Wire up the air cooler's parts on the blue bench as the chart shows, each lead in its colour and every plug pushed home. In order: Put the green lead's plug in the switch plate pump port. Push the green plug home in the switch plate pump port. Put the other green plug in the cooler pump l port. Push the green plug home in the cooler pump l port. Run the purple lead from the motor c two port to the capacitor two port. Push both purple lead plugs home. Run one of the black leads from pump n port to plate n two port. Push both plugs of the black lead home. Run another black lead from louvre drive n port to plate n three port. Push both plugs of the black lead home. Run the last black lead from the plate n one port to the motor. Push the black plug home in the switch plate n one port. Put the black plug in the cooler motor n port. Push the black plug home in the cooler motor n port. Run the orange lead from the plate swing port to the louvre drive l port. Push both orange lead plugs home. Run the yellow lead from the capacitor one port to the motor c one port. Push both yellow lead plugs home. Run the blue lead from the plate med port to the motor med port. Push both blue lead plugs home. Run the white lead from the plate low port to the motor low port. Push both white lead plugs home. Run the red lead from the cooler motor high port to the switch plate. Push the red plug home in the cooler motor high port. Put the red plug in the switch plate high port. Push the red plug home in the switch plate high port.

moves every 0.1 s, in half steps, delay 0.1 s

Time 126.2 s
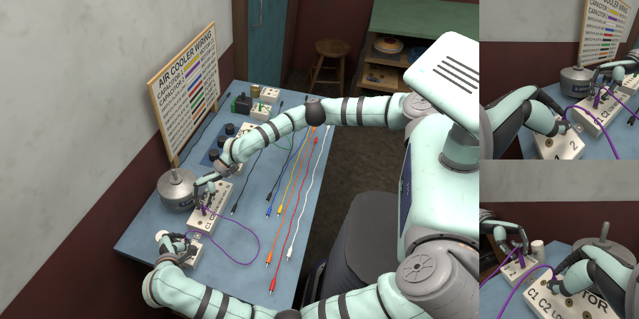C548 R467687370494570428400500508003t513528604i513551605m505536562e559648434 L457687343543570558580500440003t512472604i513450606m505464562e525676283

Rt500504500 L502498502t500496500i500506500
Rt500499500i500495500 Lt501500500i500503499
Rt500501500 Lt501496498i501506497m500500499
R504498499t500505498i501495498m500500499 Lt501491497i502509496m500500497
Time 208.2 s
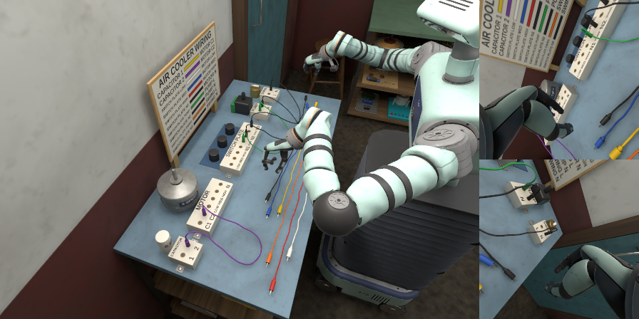C548 R574671533513593535407500536011t513522605i513556605m506536562e653659537 L520671392486593465593500464013t513478604i513443605m505464562e546628325

hold
hold
hold
hold
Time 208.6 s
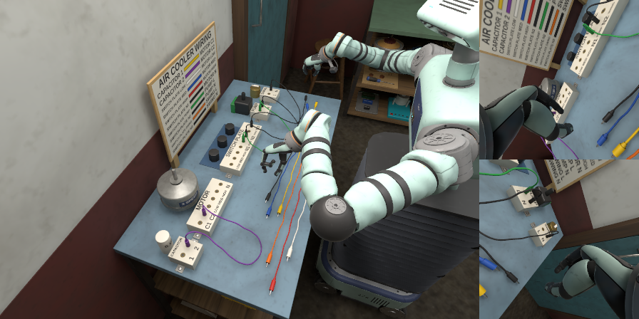C548 R574672533513593534407500536011t513522605i513556605m506536562e653659534 L520671392486592465593500464013t513478604i513443605m505464562e545628323

hold
hold
hold
hold
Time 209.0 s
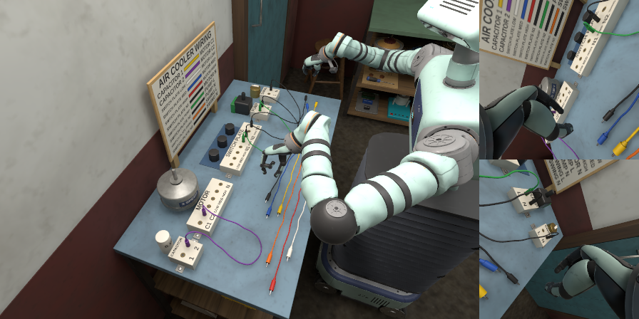C548 R573671531513593535407500536011t513522605i513556605m506536562e653659534 L520671390486593465593500464013t513478604i513443605m505464562e545628323

hold
R502506498 L502506498
R502518498 L502518498
R502534498 L502534500
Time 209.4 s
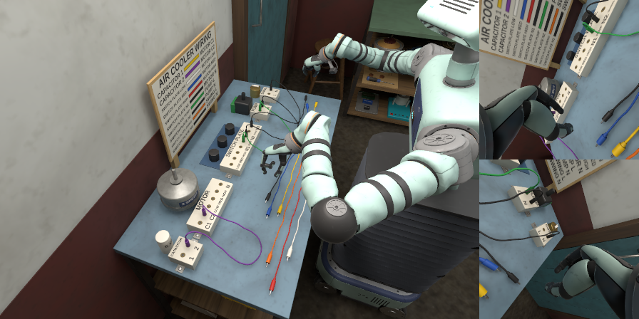C548 R574673532513593535407500536011t513522605i513556605m506536562e653659534 L520672391486593465593500464013t513478604i513443605m505464562e545628323

R502546500 L502548500
R502552502 L502554500
R502552500 L502550502
R502538500 L502538500
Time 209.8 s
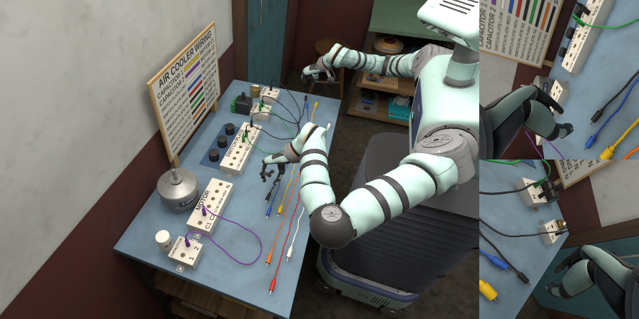C548 R574683532514593535407500536011t513522605i513556605m506536562e656664531 L520683391486593465593500464013t513478604i513443605m505464562e546635323

R502524500 L502524500
R502510498 L502510500
hold
hold
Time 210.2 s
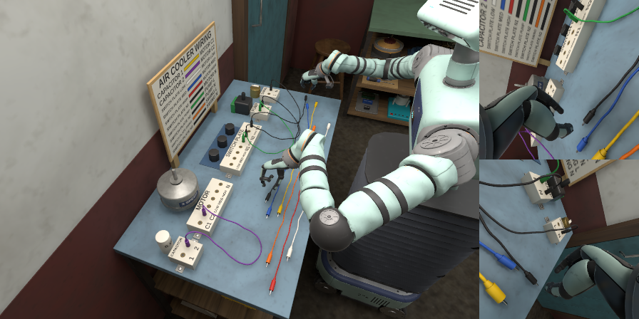C548 R574689532513593535407500536011t513522605i513556605m506536562e658667530 L520689391486593465593500464013t513478604i513443605m505464562e546639323

L502496498
R502496500
hold
R502500498504498499500 L502500500498500500500
R502504498510498498500 L502504502493500503500
R502510498515496495500 L505512505485502507500
R499518496523492491500 L508520509478504510500
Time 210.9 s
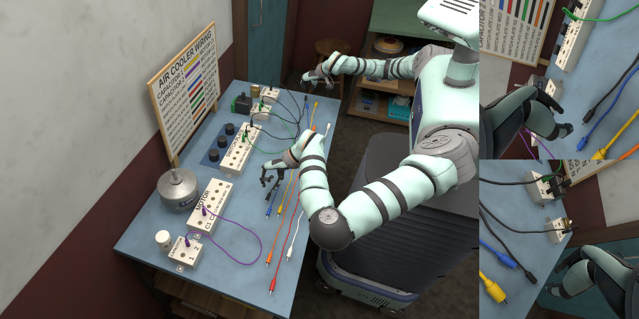C548 R574690532514591540406499535011t513522605i513556605m506536562e658667529 L520690391485591461593500464013t513478604i513443605m505464562e545641326

R499526496529490490500 L506526509472504512500
R501532496531490490500 L505532507470504512500
R503536493529490490500 L505534505472506514500
R501536496525490493500 L505536503476506513500
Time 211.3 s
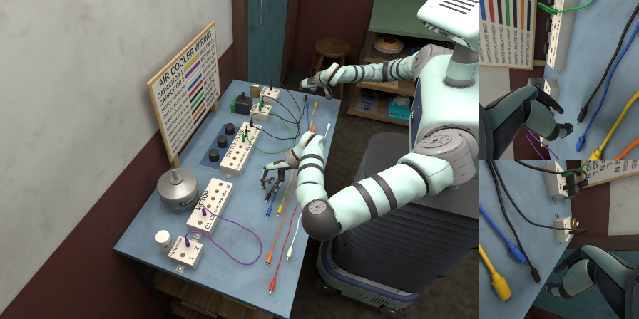C548 R574696532517579559404500528011t513522605i513556605m506536562e657670528 L521696393476579444592500461013t513478604i513443605m505464562e544648336

R502532498519492494500 L504534501481502508500
R502526498 L504526499491500504500
R502518498504500499500 L502518500
R502510498 L502510500500502500500
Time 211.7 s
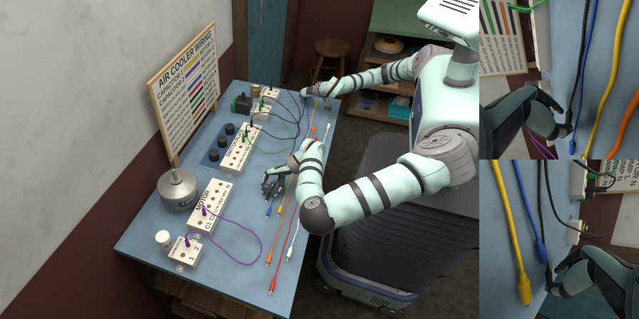C548 R573702532516571568403500523011t513522605i513556605m506536562e657671527 L521702393471571436591500459013t513478604i513443605m505464562e545652340

R502504498 L502504498
hold
L502502498t502499501
hold
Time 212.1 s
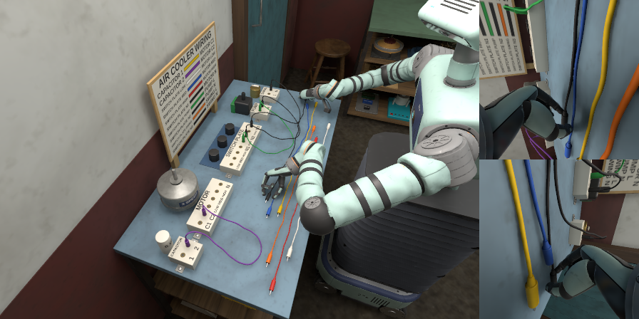C548 R574704532517570569403500524011t512523604i513557605m506536562e657671526 L521704393471571436591500459012t511478604i513443605m505464562e545653340

Rt501499500
R502500500t500505500i500495500 Lt502495500i500506500
Lt502494500
Ri500494500 Lt502494500i501506500
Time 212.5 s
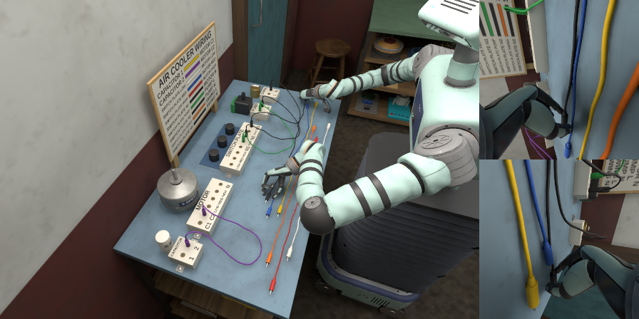C548 R574704532516571569403500524011t512523604i513557606m506536562e657671526 L521704393471571436591500459012t510478605i512444606m505464562e545653340

R500500500t501505500i501493500 Lt502493500i501508500
Rt501504500i501492499 Lt502493499i501508499
Rt500504500i501491499 Lt502492499i501509499
Rt500504500i501490499 Lt503493499i502511498
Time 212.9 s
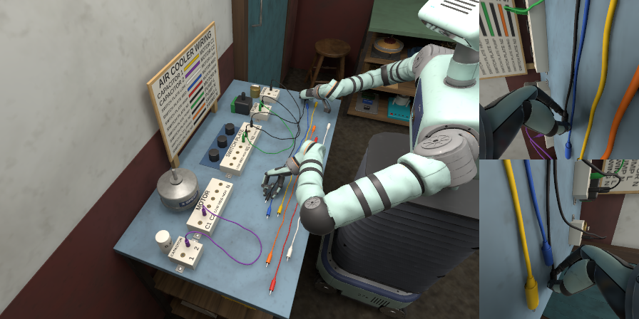C548 R573704532516570569403499523003t512529605i512554607m506536562e656671526 L521704393470571436591501459005t510473605i513448607m505464562e545653340

Lt502496500
Rt501504499i502492498 Lt503495499
Rt501509497i502488495m500500499 Lt503489497i503515495m500500498
Rt502513495i503484493m500500497 Lt503484495i503520493m500500497
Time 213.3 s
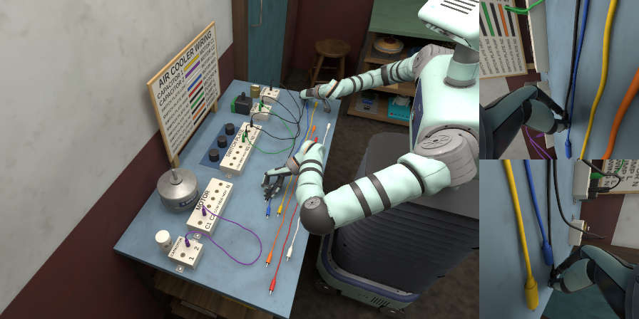C548 R573704532516570569403499524001t512530605i513551607m506536562e656671526 L521704393470571436591501459001t511470605i513450607m505464562e545653340

Ri503483493
Rt502513495i503482494m500500497 Lm500500497
R504502497m500500497 L503504495m500500497
Lt504484495
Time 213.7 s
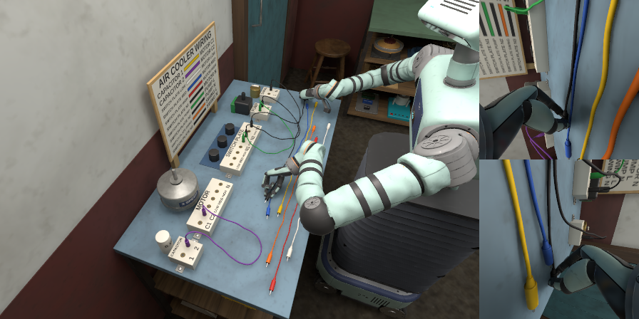C548 R573704532516570569403499524000t513532604i513551606m506536559e657671526 L521704393470571436591501459000t510469605i513451607m505463559e545653340

R502504500
Rt501512496m500500497 Li504520493m500500497
hold
hold
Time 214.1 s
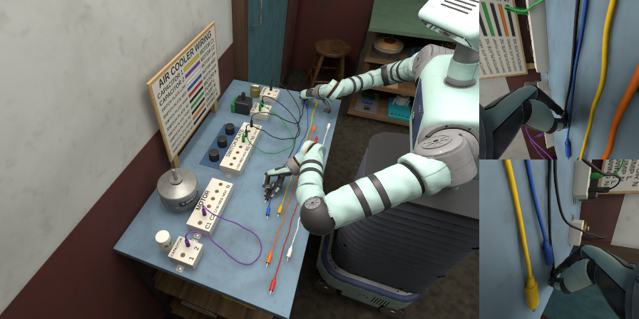C548 R573704532516570569403499524000t513532604i513551607m506536556e657672526 L521704393470571436591501458000t510469605i513451607m505463556e545653340

hold
Rm500501498 Lm500499498
R504502499
R504496497 L504496497
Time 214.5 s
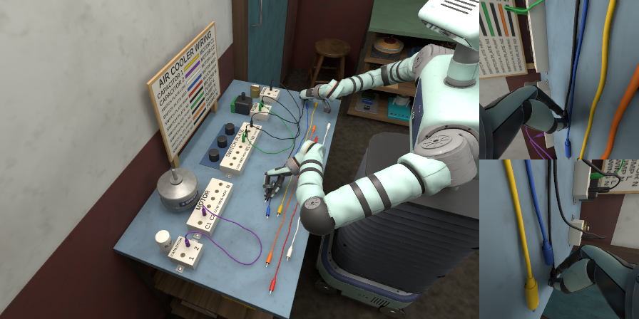C548 R573704532516570569403499524000t513531604i513550607m506537554e657672526 L521704393470571436591501459000t510469605i513451607m505463553e545653340

R505486495 L506486497
R513474491494500499500 L515474495504500497500e497486493
R524464485488498502500t501510497i502488496 L529466492509500494500t503487496i503516495
R537464479482498501500t501508497i502489496 L541464490516500489500t503488496i503514495
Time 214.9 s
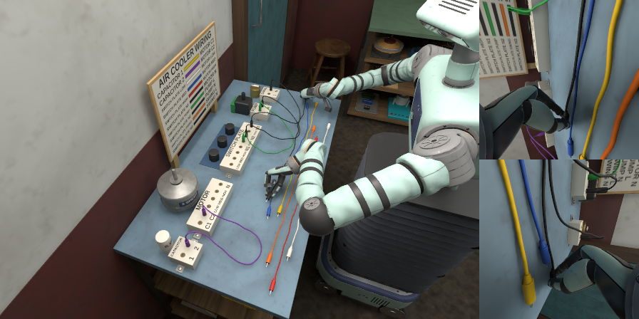C548 R574702531516572568403500523000t512531605i513549606m506537553e658671527 L522702393471572437591500458000t511470605i513452607m505462553e545652339

R546470475473500499500t501510497i502488496e534482510 L548470487521502482500t503486496i502515495
R544476477467500496500t501512496i502487495 L550476484522502475500t503484495i501516494
R539480478464502493500t501515495i502486495 L544480487521500471500t504482494
R535482481463502489500t502516494i503485494 L539484490518498468500t504479493i503515494
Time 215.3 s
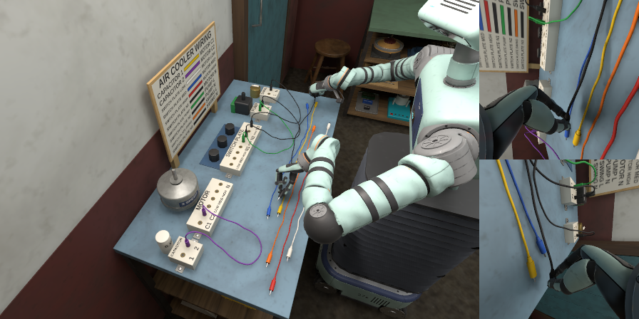C548 R583696526516583553402505522001t512530605i513549606m506537553e666667529 L532696391480583448590495457002t510473606i514455606m505462553e546647331

R531484482465502488500 L535486491518500468500
R522482475466502490500t502515495 L528482488521500470500
R505476464467500496500 L516476487524500477500t504481494
R482468450471500506500 L500470488526502487500
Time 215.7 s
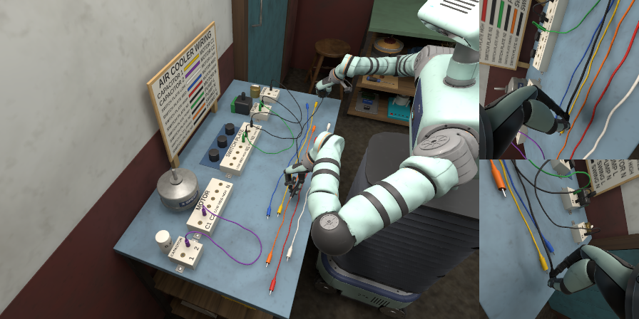C548 R590693520523593529404518520000t513530605i515549606m506537553e669663531 L540693389500592462587481455001t510471605i513453606m505462553e548642321

R463462436474500513500 L483464487529502494500
R449460428475500519500t502513495i501486495 L473460485533502500500
R445458425476500521500t502515495i501485495e437522492 L469458486535502501500
R444456423476500521500e434526484 L469458486535502503500
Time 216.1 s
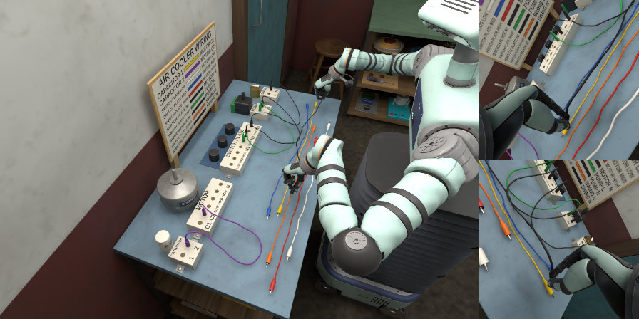C548 R581684504513599507402512516000t513530605i514549606m506537553e657664531 L537684387505599486586489449001t510471605i514453606m505462553e558633305

R443458426476498523500i502485494e435528480 L467458486536502505500
R441460426476498523500e436530474 L465460488533502504500
R439466426476498521500e434532466 L464466491533504502500
R433470429476496521500e436536455 L460472495533506500500
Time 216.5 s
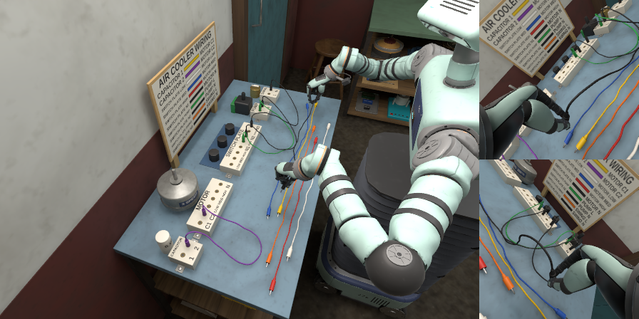C548 R567676487497599489401499514000t513530605i514549606m506537553e642670526 L529676385502599511585504447001t510471605i514453606m505462553e568622295

R428480433476492521500 L455480501530508498500
R424484435478492521500 L452484503530510498500
R424486435478492521500 L452486505530510498500
R424488435478492521500 L452486505530510498500
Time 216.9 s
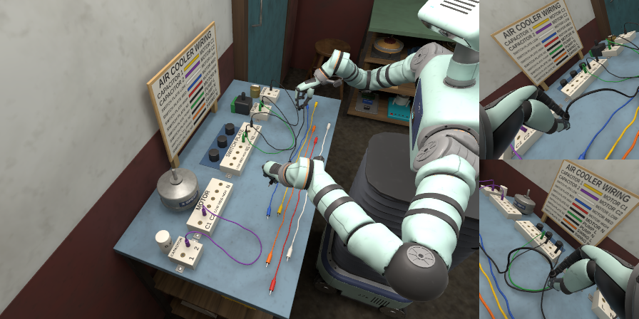C548 R553672473486595474401488510000t513530605i514549606m506537553e632675518 L520672386504595531581514444001t510471605i514453606m505462553e570620294

R422488436478492523500 L450484506528510499500
R422486436478492523500e457524435 L451486508528510499500
R424488435478490521500e459520435 L451488508529510501500t503483495i503516494
R423490438478492521500 L451488508529510501500t503485495i502515495
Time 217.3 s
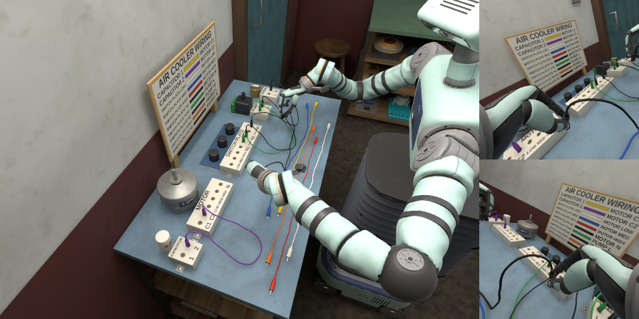C548 R533669456474585454404474506000t513530605i514549606m506537553e619681501 L507669388510585552577527442001t510471605i514453606m505462553e567631296

R422490444478494521500t503515495 L449488510526510497500t503486496i501513496
R419494459480494512500 L444490515521508494500t505486496i499515495
R415498480482496501500 L436494525512504489500t506484495i502516494
R416508500484500493500 L431504534503502483500t506482494i502517494
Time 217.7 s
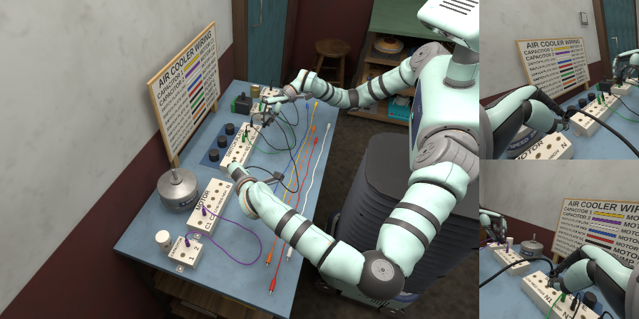C548 R515667443470574440406467505001t513530605i514549606m506537553e608677492 L494667390517573566574535442000t508471605i514454606m505462553e560646306

R422520517488502482500 L432516538493500477500
R437532522489502476500 L445530531489498474500t507481494
R459546518488502472500e460456495 L461544522486498472500
R476552513491502473500e471464499 L476548511487498474500
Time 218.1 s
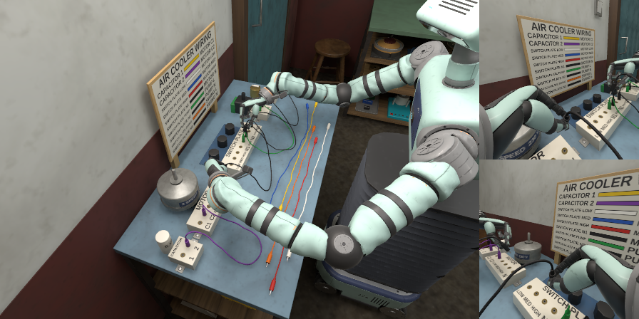C548 R499673445482571432402482507001t513530605i514549606m506537553e598667490 L481673397531571563578518441000t508471605i516454606m505462553e549647323

R488550512491502477500 L487546507488498478500
R496540509495502483500 L497536505491500483500
R499524504498500490500 L500522502494500491500
R502510502499500496500t503513495i501488496 L502510500495498497500
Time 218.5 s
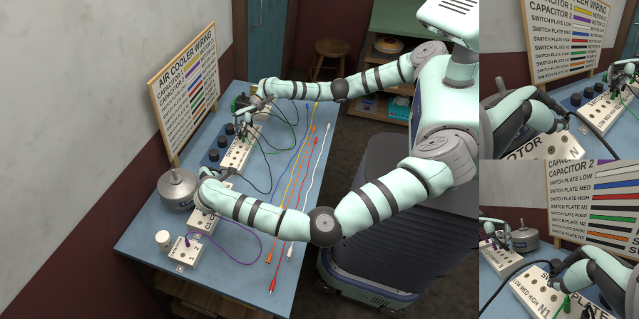C548 R496682446493570429400498508001t513530605i514549606m506537553e595665489 L478682398542569559580502440000t508471605i516454606m505462553e545647331

Rt503509497i500492497 Lt509483495i500514495
Rt502508498i500493498m500500501 Lt508487496i499510496
Rt501509498 Lt507489497i498509497m500500501
Rm500500502 Lm500500502
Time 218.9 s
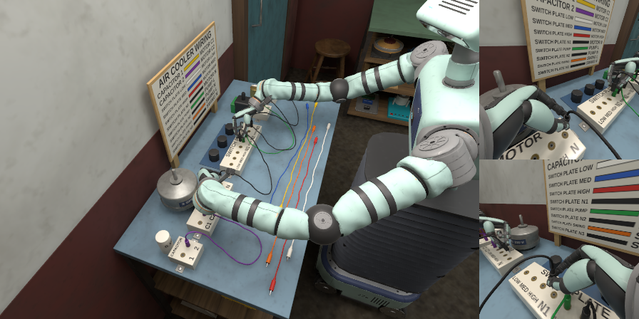C548 R496684446494570428400500508001t515530605i513549606m506537553e595664488 L478684398543570558580500440000t510471605i516454606m505462553e545647332

hold
R502496502 Lt504486496i501508497
R503496504 L504494501
Rt499508497
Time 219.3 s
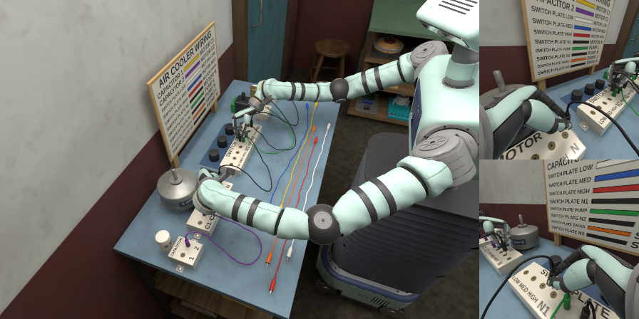C548 R496684447494570429400500508001t515531605i513550606m506537554e595664488 L478684398543570558580500440002t513472606i513454606m505462554e545647332

Lt500486496
R504496501
hold
hold
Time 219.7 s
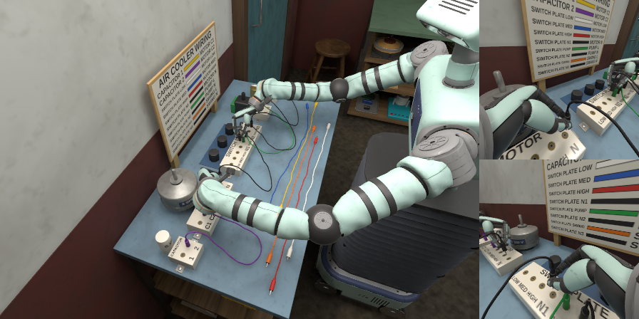C548 R496684447494570429400500508001t514531605i513550606m506537555e595664488 L478684398543570558580500440002t513473606i514454606m505462554e545647332

hold
R506504499 L505502505
R506510497498500502500 L505510507
R506512497 L505512505
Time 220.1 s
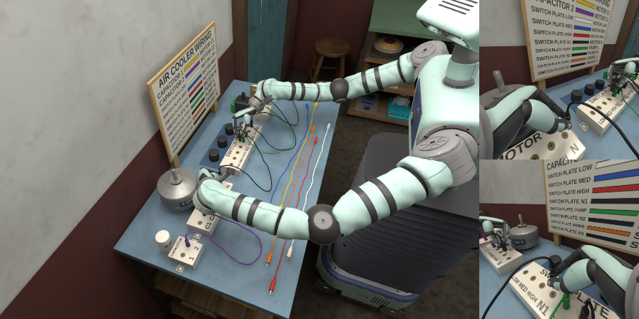C548 R496685447494570428400499508001t514531605i513550606m506537555e595665488 L478685399543570558580500440002t513473606i514454606m505462554e545648332

R506512499 L505510503
R506510499 L505510503500500500500t500486496m500500501
R504508501 L504508501
R504506501 L504506501
